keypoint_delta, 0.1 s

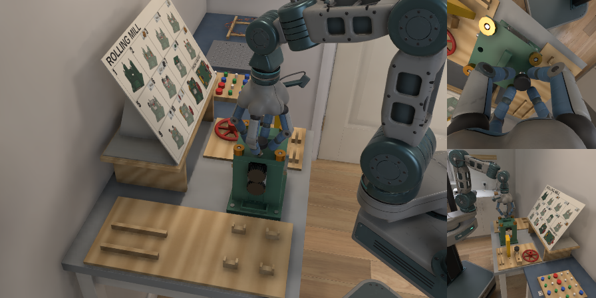R 86 652 826, -1 100 -1, -39 -2 -92, 39, tips 0 -29 157, 29 0 157, 0 29 158, -28 0 158. Base. Camera 849, 0 63 77, 100 0 0

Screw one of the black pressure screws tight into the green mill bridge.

R499500499470500509532500492t500500500i500500500m500500500r501500500 B500500500
